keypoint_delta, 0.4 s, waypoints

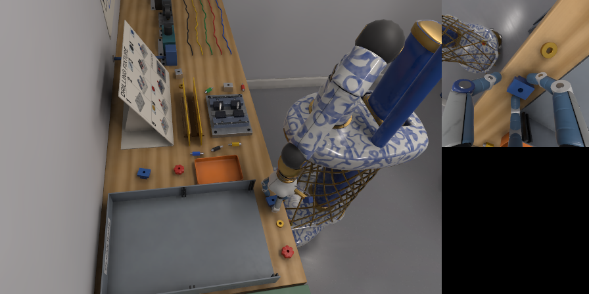R 250 893 474, 1 100 0, -95 1 -30, 49, tips 0 -36 147, 27 15 147, -27 15 147. Base. Camera 910, 6 79 61, 100 -7 0

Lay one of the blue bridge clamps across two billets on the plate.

R500500500485500495514500505t500488500i490494503m511493502
